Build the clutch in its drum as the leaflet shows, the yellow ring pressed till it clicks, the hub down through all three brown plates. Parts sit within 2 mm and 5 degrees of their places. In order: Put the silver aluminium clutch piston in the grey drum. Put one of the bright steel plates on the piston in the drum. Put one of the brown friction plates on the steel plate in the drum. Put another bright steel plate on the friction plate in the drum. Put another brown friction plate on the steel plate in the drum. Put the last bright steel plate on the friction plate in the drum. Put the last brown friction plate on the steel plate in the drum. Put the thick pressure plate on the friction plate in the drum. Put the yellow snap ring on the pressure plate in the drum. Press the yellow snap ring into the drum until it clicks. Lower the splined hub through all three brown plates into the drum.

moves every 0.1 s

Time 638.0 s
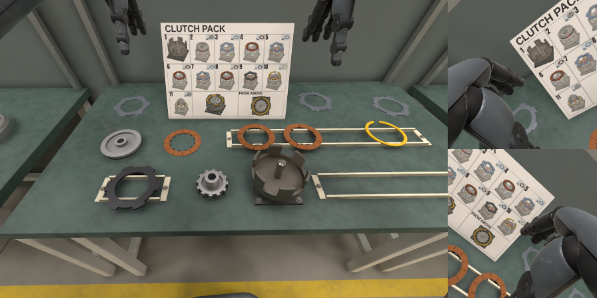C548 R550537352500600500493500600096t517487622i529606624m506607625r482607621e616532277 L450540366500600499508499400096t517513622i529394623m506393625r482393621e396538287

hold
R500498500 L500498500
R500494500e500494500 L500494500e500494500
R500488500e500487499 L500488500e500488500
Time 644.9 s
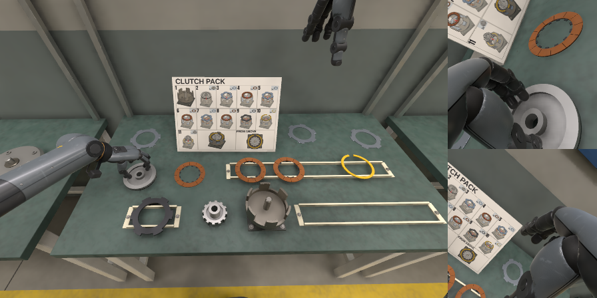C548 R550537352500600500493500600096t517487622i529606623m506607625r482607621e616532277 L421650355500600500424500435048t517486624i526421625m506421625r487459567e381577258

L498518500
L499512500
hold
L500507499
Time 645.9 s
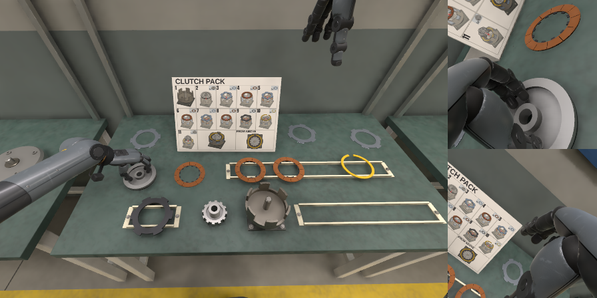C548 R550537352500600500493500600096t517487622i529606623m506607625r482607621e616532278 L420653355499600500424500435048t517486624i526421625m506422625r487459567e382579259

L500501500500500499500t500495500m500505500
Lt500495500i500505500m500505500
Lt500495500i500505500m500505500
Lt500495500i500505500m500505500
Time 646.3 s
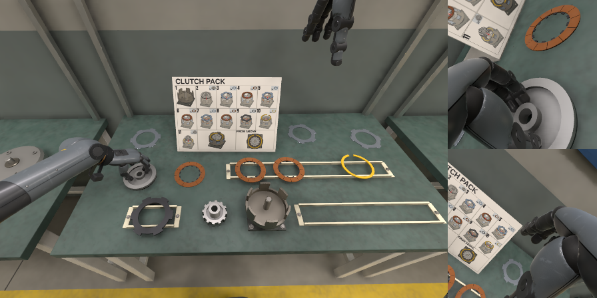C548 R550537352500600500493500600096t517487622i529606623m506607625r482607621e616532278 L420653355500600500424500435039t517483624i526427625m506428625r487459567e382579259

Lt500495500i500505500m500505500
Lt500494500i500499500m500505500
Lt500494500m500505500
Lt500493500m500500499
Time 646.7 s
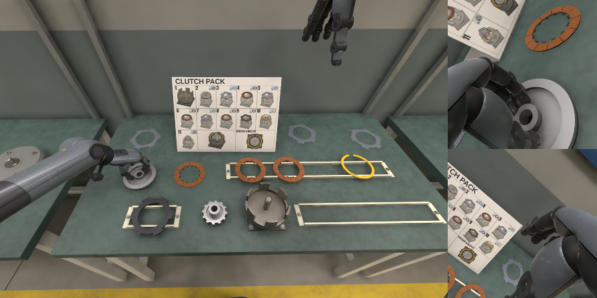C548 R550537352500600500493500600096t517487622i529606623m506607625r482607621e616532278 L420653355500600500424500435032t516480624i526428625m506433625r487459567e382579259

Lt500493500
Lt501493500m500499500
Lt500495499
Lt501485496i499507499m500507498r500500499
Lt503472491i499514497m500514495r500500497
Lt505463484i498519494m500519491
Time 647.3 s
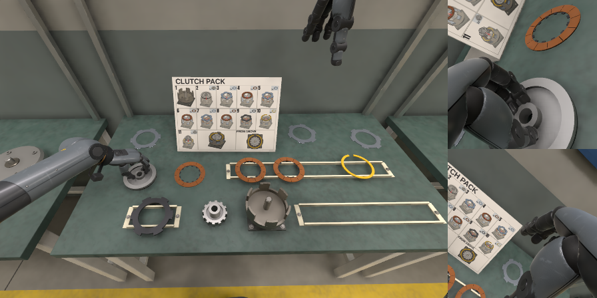C548 R550537352500600500493500600096t517487622i529606623m506607625r482607621e616532278 L420653355500600500424500435026t516474624i526429625m506433624r487459565e382579259

Lm500518492r500500497
Lt505463485i498519495m500518492r500500497
Lr500500497
Lr500500497
Lr500500497
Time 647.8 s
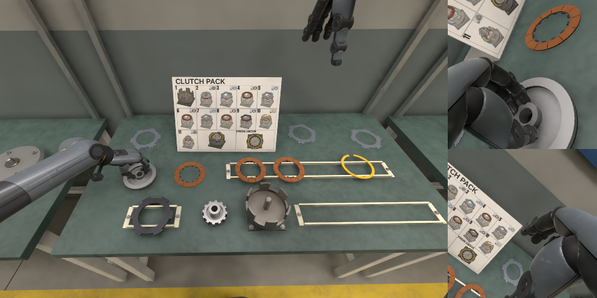C548 R550537352500600500493500600096t517487622i529606623m506607625r482607621e616532278 L420653355500600500424500435025t516473624i526429625m506433624r487459561e382579259

L501500500
L501494500r500499497
L501488500
L500481500
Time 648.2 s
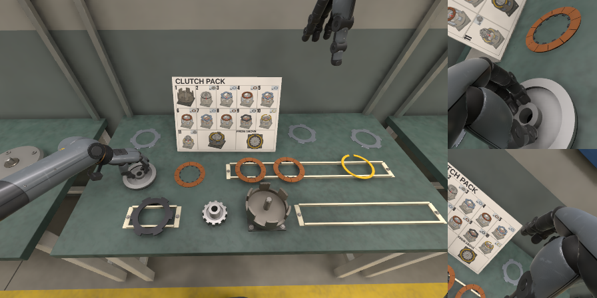C548 R550537352500600500493500600096t517487622i529606623m506607625r482607621e617532277 L421651355500600500424500435025t516473624i526429625m506433624r487459558e381578258

L500480499t505464485r500499499
L500485499
hold
hold
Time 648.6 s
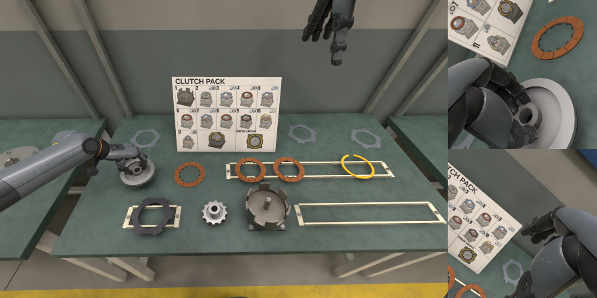C548 R550537352500600500493500600096t517487622i529606623m506607625r482607621e616532278 L420646355500600500424500435025t516473623i526429625m506433624r486458557e380575257

hold
L507490498
L515479495
L523469492e494484496
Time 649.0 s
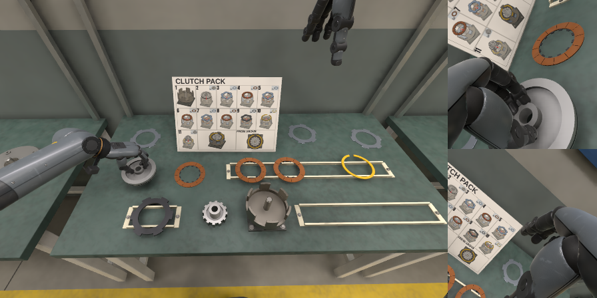C548 R551537352500600500493500600096t517487622i529606623m506607625r482607621e617532277 L424642354500600500424500435025t516473623i526429625m506433624r486458557e380574257

L529464490e495483499
L535462488e496485499
L540466487499500499500e498490501
L546477485
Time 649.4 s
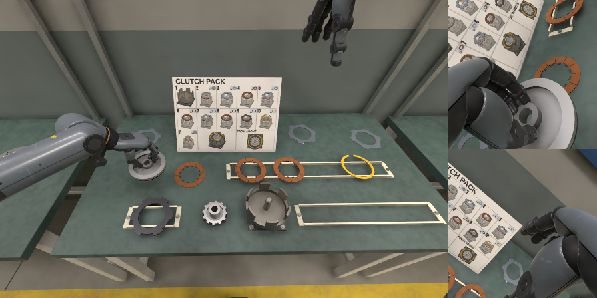C548 R550537352500600500493500600096t517487622i529606623m506607625r482607621e617532277 L438627349500600500424500435025t515473623i526429625m506433624r486458557e378568256

L550487484
L553494482500500499500
L554497482
L554499483
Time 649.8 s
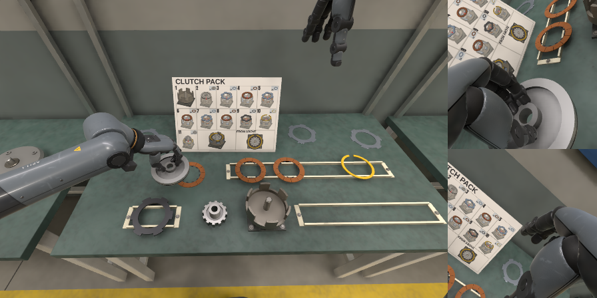C548 R550537352500600500494500600096t517487622i529606623m506607625r482607621e616532277 L460624342501600499424500434025t515473623i526429625m506433624r486458557e381573261

L554499483
L553499483500500499500
L554498482
L554499482500501499500
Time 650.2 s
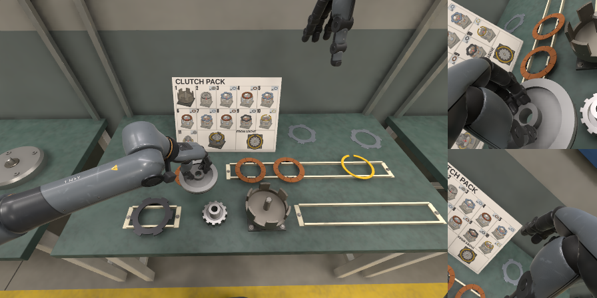C548 R550537352500600500494500600096t517487622i529606623m506607625r482607621e616532277 L483624335501600499425501434025t515473623i526429625m506433624r486458557e390583269

L554498482500501499500
L553499482
L553498482500500499500t507464485
L552499483
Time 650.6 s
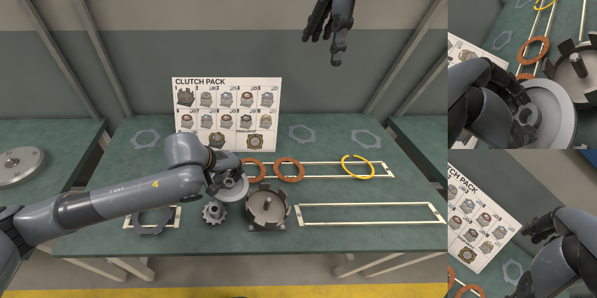C548 R550537352500600500494500600096t517487622i529606623m506607625r482607621e616532277 L507624327502600499424501435025t516473623i526429625m506433624r486458557e404592279

L552498483e540511522
L550498483e540508519
L545499485e538507515
L533502489500500499500e528505508
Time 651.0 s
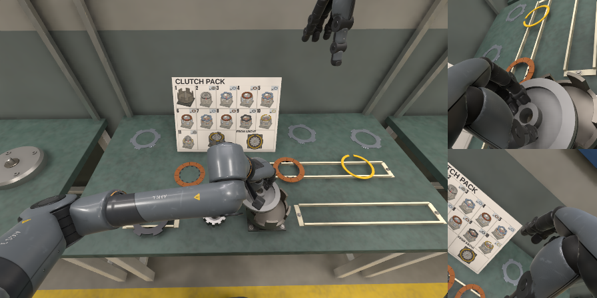C548 R550537352500600500493500600096t517487622i529606623m506607625r482607621e616532277 L528624321502600499424501435025t517473624i526429625m506433624r486458557e421596287

L521503493
L509502496
hold
hold
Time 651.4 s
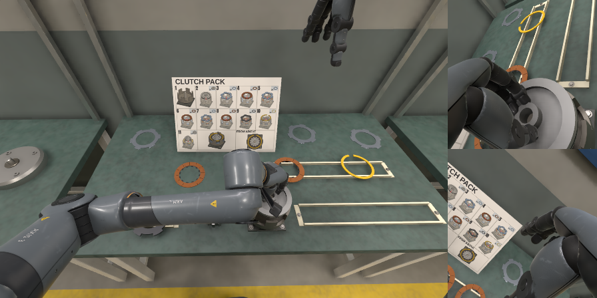C548 R550537352500600500493500600096t517487622i529606623m506607625r482607621e616532277 L534626319503600499424501435025t517473624i526429625m506433624r486458557e426597288

hold
L500504502499500500500
L500509503498501500500
L500511502
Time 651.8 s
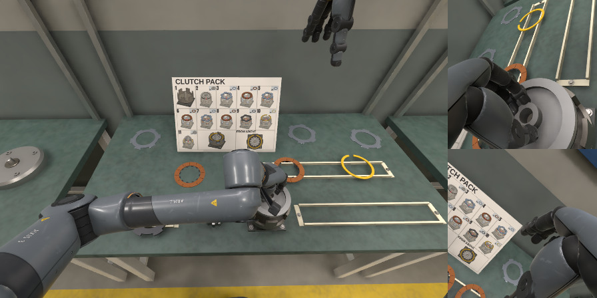C548 R550537352500600500493500600096t517487622i529606623m506607625r482607621e616532277 L534628320503600497424500435025t517473624i526429625m506433624r486458557e426598288

L500511501
L500513500
L500516500
L499521500
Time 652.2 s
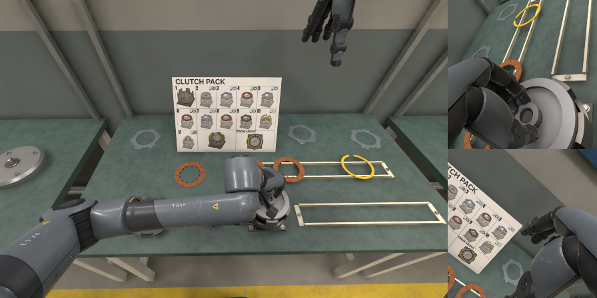C548 R550537352500600500493500600096t517487622i529606623m506607625r482607621e616532277 L534634320503600497424500435025t517473624i526429625m506434624r486458557e426600286

L499523500
L500518500
L500512500
L500505500t504464485i499519494
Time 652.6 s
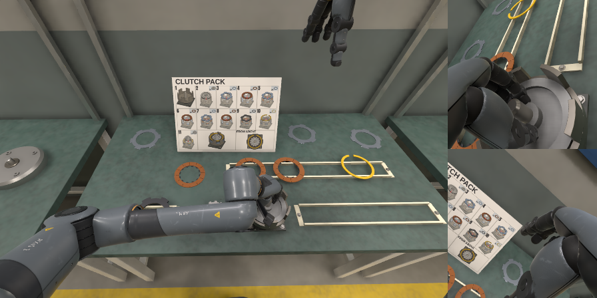C548 R550537352500600500493500600096t517487622i529606623m506607625r482607621e616532277 L534643320503600497424500435025t517473624i526429625m506434624r486458557e426602284

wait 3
L499501500t502481495i499510498m500509497
Lt501500500i500500501m500501500
Lt500501500i500499500m500499500
Lt500501500i500499500m500499500
Lt500502499i500498499m500498499
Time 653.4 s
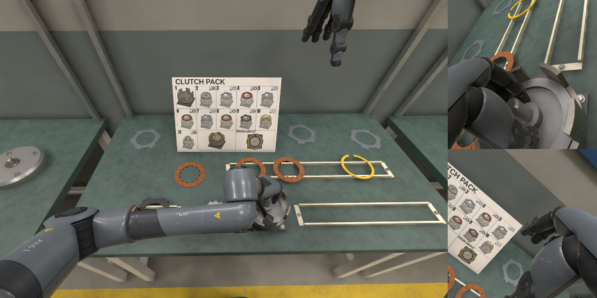C548 R550537352500600500493500600096t517487622i529606623m506607625r482607621e616532277 L534643320503600497424500435030t517476624i526427625m506431624r486458557e426603284

Lt500502500i500498500m500498500
Lt500510500i501492500m500491500r500501504
Lt499512500r500502506
Lt499512500i500496500r500502507
Lt499509499i500501499m500498500r500501505
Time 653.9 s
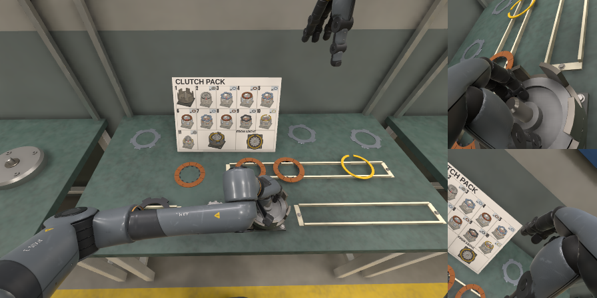C548 R550537352500600500493500600096t517487622i529606623m506607625r482607621e616532277 L534643320503600497424500435047t517485623i527420625m506423624r487459562e426603284

Lt500505500i500503500r500500504
Lt500502500i500502500
Lt500494500i500501500m500501500
Lt501486499i500504499m500504499r500500498
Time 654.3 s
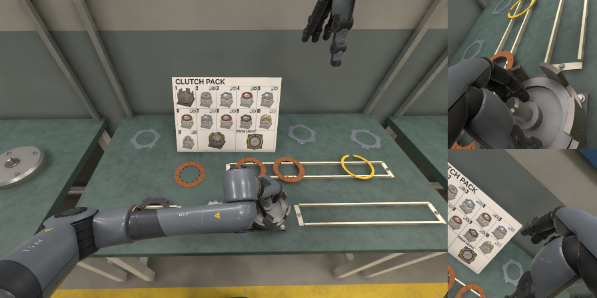C548 R550537352500600500493500600096t517487622i529606623m506607625r482607621e616532277 L534643320503600497424500435049t517488623i526422625m506423624r487460566e426603284

Lt501479498i499507499m500508499r500500497
L500496500i499507499
L501488500t500507501i500497501m500496501r500500503
L501478500t500513501
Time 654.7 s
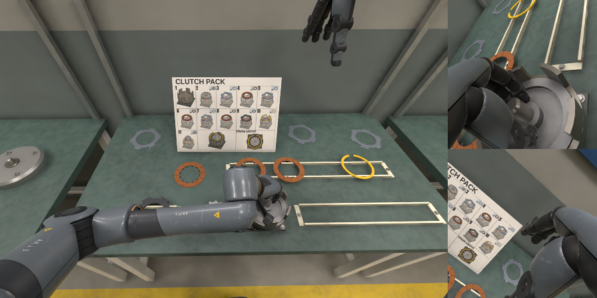C548 R550537352500600500493500600096t517487622i529606623m506607625r482607621e616532277 L534641320503600497424500435029t517473622i526427624m506429624r487460564e426602284

L500481500t500514501i500495500m500493501r500500503
Lt500505500i500498500
hold
Lt500498500
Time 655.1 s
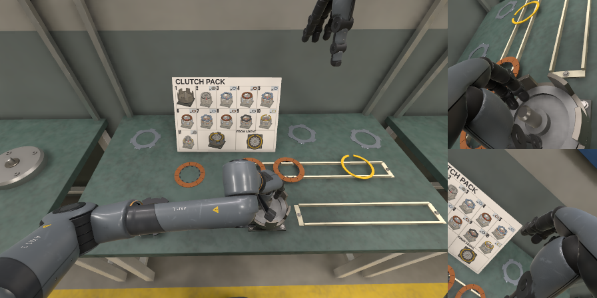C548 R550537352500600500493500600096t517487622i529606623m506607625r482607621e616532277 L534636320503600497424500435046t517485623i526422625m506423624r487460567e426601285

L500495500
L500487499
L501482499
L501482500
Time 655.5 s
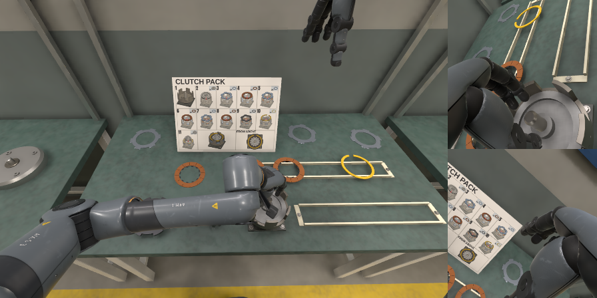C548 R550537352500600500493500600096t517487622i529606623m506607625r482607621e616532277 L534631320503600497424500435045t517484623i526422625m506422624r487460567e426600286

L500487500
L500493500
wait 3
Lt499501500i500499500m500501500
Lt500507501i501492501m500509497
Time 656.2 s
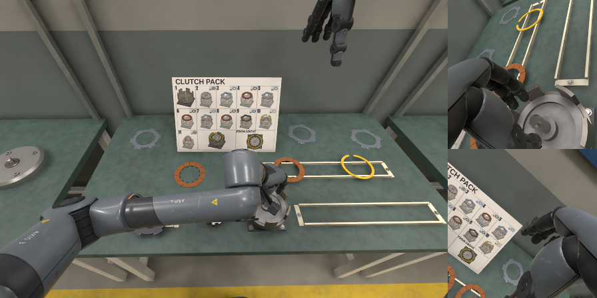C548 R550537352500600500493500600096t517487622i529606623m506607625r482607621e616532277 L534628320503600497424500435045t517484623i526422625m506423624r487460567e427599288

Lt500517501i502482501m500525480
Lt500524500i502477500m500532461
Lt500523498i502481498m500522461
Lm500510473
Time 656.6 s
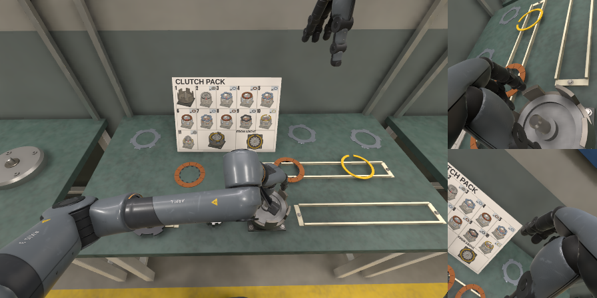C548 R550537352500600500493500600096t517487622i529606623m506607625r482607621e616532277 L534628320503600497424500435063t517507624i529399625m506454589r487460567e427599288

Lm500502486
Lm500501493
hold
L494501503500499500500t500495501i499505501
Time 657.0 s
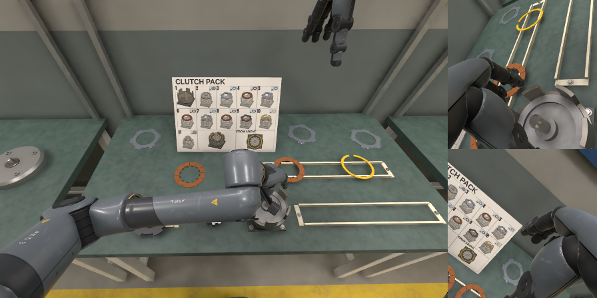C548 R550537352500600500493500600096t517487622i529606623m506607625r482607621e616532277 L534628320503600497424500435070t517513622i529395624m506456575r487460567e427599288

L485502508500497500500t500489502i499511501
L474503515500495500500t500488502i499511501
L464504522500494500500t500488499i499512497
L456504526500493500500t500489493i499511491
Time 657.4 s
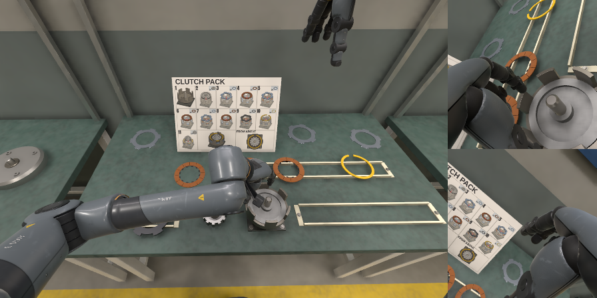C548 R550537352500600500493500600096t517487622i529606623m506607625r482607621e616532277 L523630326503600497428500430051t517500624i528408625m506456575r487460567e419598285

L453505527500492500500t500489489i499512486
L453506528500492501500t500488486i499511487
L452506528500492501500t500489489i499509492e472489488
L452505529500492501500t500495494i500504497
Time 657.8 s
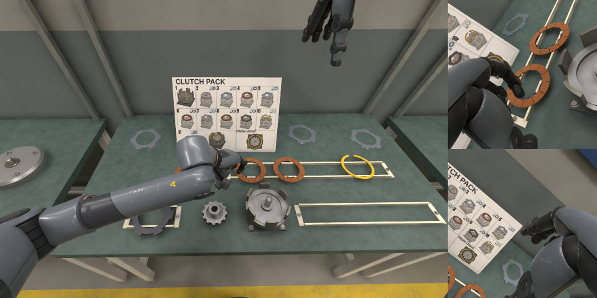C548 R550537352500600500493500600096t517487622i529606623m506607625r482607621e616532277 L503632338503600498437500423028t517485610i527424610m506456575r487460567e406595279

L452506529500492501500t500498497i500503499
L452506528501492501500t500498499
L452506528501492500500t500495499i500504499m500500498r500500499
L452506528500492500500t500499500i500502500m500500499r500501500
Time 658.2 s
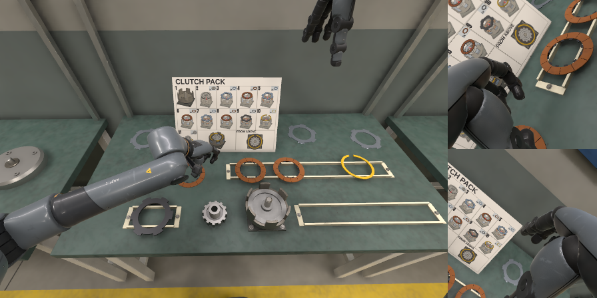C548 R550537352500600500493500600096t517487622i529606623m506607625r482607621e617532277 L482635350502600499446500416023t517481607i526427609m506456575r487460567e398591274

L452505529500491501500t500495500i499505499m500500498r500500498
L453505528500491501500t500501501i500498501m500500501r500500501
L453506528501492501500
L452506528501492501500t500502500r500500501
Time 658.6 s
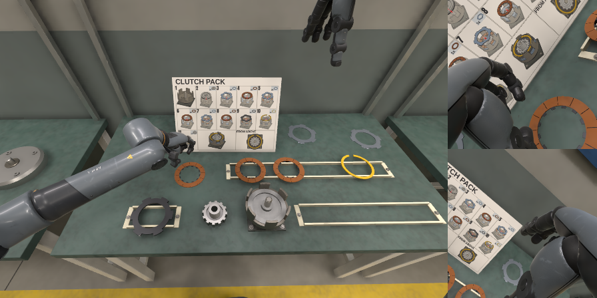C548 R550537352500600500493500600096t517487622i529606623m506607625r482607621e616532277 L461637363502600499458500409021t517480608i526428609m506456574r487460567e393587271

L452506528500492501500i500499500e495491501
L452506528500492500500e496491503
L451506529501491501500e499493504
L452506529501491501500
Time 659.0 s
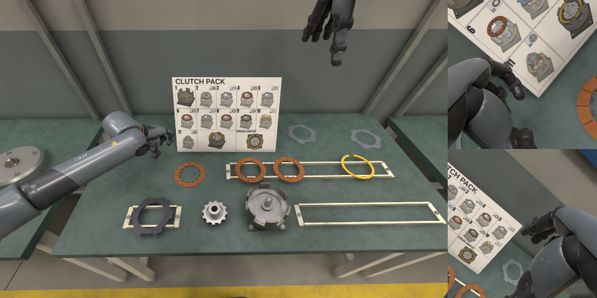C548 R550537352500600500493500600096t517487622i529606623m506607625r482607621e617532277 L440640375501600499469499405022t517481607i526427609m506456575r487460567e392584272

L453505528501492501500
L453505528501492501500
L453505528501492501500
L454509527500492501500
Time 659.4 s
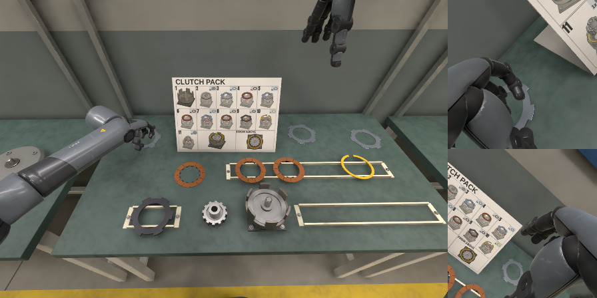C548 R550538352500600500493500600096t517487622i529606623m506607625r482607621e617532277 L420643387500600500481500402022t517481607i526427609m506456575r487460567e395583277

L459517524500493500500
L468522519501495501500
L481523512501498501500
L491517506
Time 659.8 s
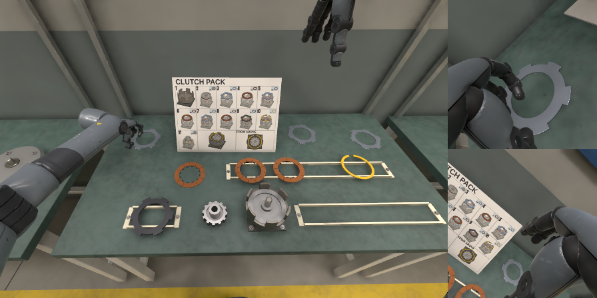C548 R550538352500600500494500600096t517487622i529606623m506607625r482607621e617532277 L406651395501600499488499401022t517481607i526427609m506456575r487460567e402583284

L497508502
L500501500
hold
hold
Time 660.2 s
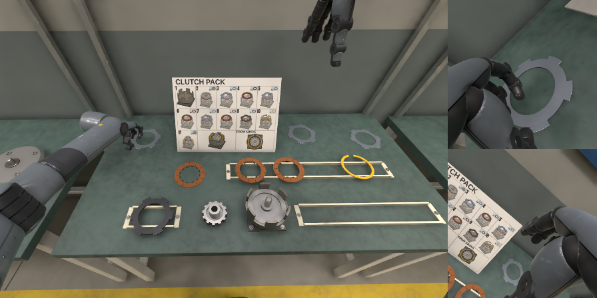C548 R550538352500600500493500600096t517487622i529606623m506607625r482607621e617532277 L405653396500600500488500401022t517481607i526427609m506456575r487460567e404584285

L500508499
L501515499
L501518499
L500516499
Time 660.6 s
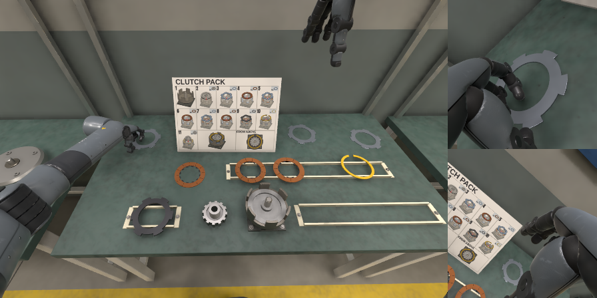C548 R550538352500600500493500600096t517487622i529606623m506607625r482607621e617532277 L405658396500600500488500401022t517481607i526427609m506456575r487460567e406586286

L500513499
L500509500
L500508499
hold
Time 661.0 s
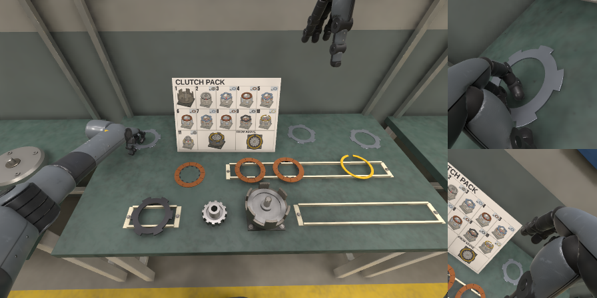C548 R550538352500600500493500600096t517487622i529606623m506607625r482607621e616532278 L405661396500600501488501401022t517480607i526427608m506456575r487460567e408587288

Lt500501501
Li500499501
Lt500501502
L499505499
L499503499t500498501i500502501
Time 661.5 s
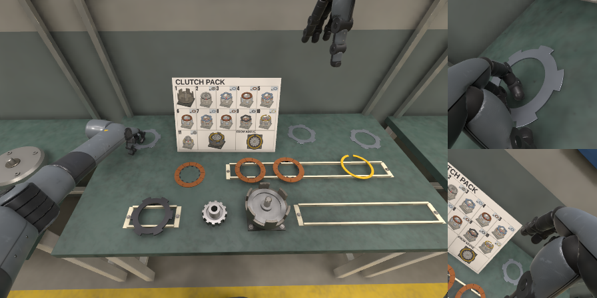C548 R550538352500600500493500600096t517487622i529606623m506607625r482607621e616532278 L405660396500600500488500401022t517480607i526427609m506456575r487460567e408586287

L500503499t500496501i499504501
L500503499
Lt500496500i499505500
Li499505500
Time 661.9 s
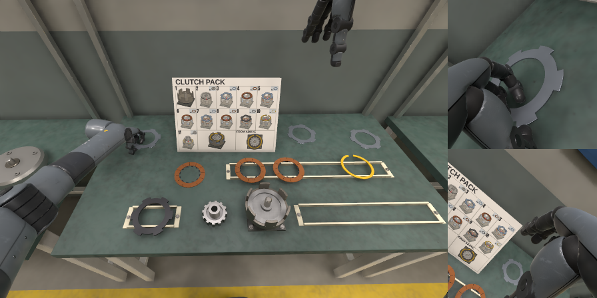C548 R550538352500600500493500600096t517487622i529606623m506607625r482607621e616532278 L405660396500600500488500401016t517477607i526432609m506456575r487460567e407586287

Lt500498500i499505500
Lt500498500i499505500
Lt500497500i499505500
Lt500496500i499505500
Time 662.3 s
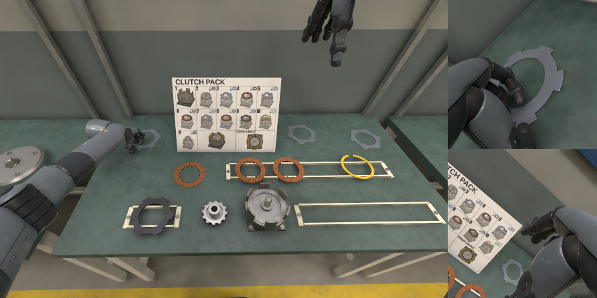C548 R550538352500600500493500600096t517487622i529606623m506607625r482607621e616532278 L405660396500600500488500401010t517474607i525438609m506456575r487460567e407586287

Li500499500
Lt500496501
Lt501497499i500504498
Lt501490496i499512494m500500497r500500497
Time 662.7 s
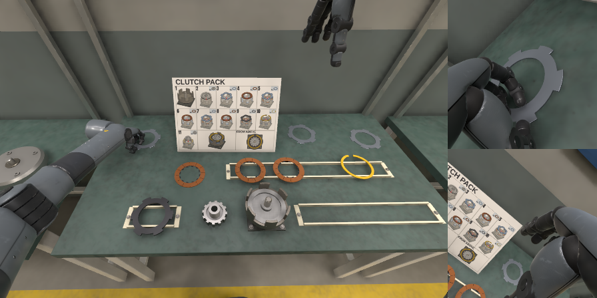C548 R550538352500600500493500600096t517487622i529606623m506607625r482607621e616532278 L405660396500600500488500401007t517471607i525438608m506456575r487460567e407586287

Lt502483492i498519489
L500502500500499500500t503480491i499520488m500500497r500500497
Li498521488m500500497r500500497
L499503499t503479490m500500497r500500497
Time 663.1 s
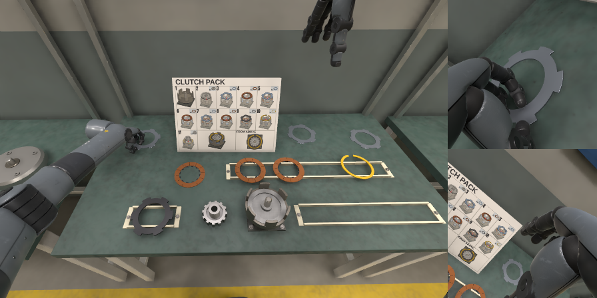C548 R550538352500600500493500600096t517487622i529606623m506607625r482607621e616532278 L405660396500600500489500401007t517471607i525439609m506456571r487460563e407587287

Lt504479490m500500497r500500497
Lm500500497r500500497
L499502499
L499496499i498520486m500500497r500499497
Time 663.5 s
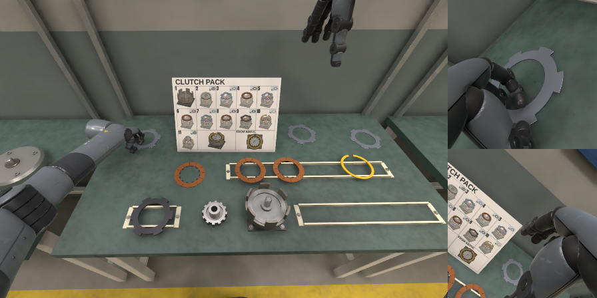C548 R550538352500600500493500600096t517487622i529606623m506607625r482607621e616532277 L405660396500600500489500401007t516472608i525439610m506456567r487460559e407587286

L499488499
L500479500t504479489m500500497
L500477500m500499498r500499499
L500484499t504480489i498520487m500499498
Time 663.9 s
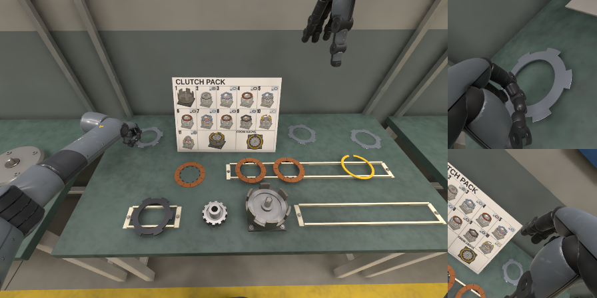C548 R550538352500600500493500600096t517487622i529606623m506607625r482607621e617532277 L405652396500600500489500401000t518461603i524450604m506456564r487458557e403585284

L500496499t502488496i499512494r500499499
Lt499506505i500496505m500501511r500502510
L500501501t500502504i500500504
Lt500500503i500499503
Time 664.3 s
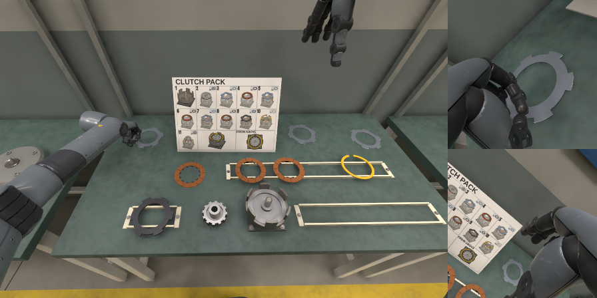C548 R550538352500600500493500600096t517487622i529606623m506607625r482607621e617532277 L405652395500600500489500401000t517463607i524449608m506457573r487460566e403584284

Lt500496501
Lt500502500i500493500
Lt500509500i501488500
Lt500515500i501483500
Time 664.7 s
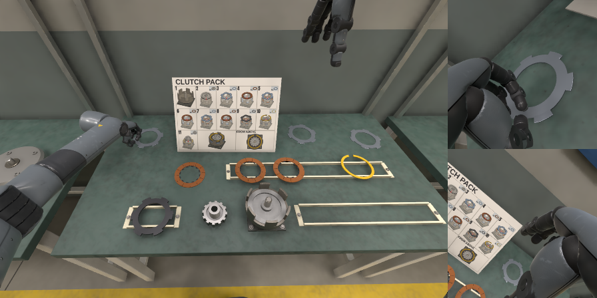C548 R550538352500600500493500600096t517487622i529606623m506607625r482607621e616532277 L405652395500600500489500401001t517466607i525441609m506456575r487460567e403584284

Lt500516501i501483500
Lt500512501
hold
Lt500503499
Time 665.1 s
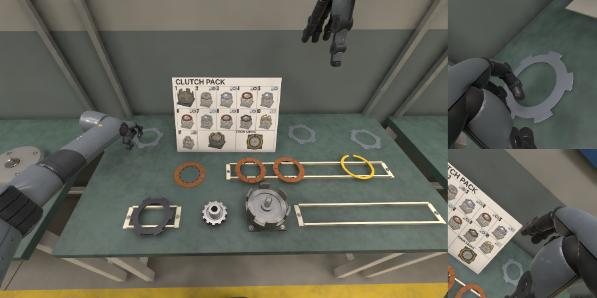C548 R550538352500600500493500600096t517487622i529606623m506607625r482607621e617532277 L405652395500600500489500401022t517481608i526427609m506456575r487460567e403584284

Lt500501499
hold
L499502501
L499503501
L500502501
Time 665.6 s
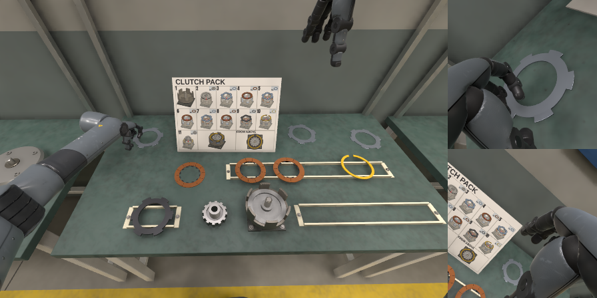C548 R550538352500600500493500600096t517487622i529606623m506607625r482607621e617532277 L405653396500600500489500401022t517481607i526427609m506456575r487460567e403584285

hold
hold
L501501500
L504506502500499500500
L506511504500498500500
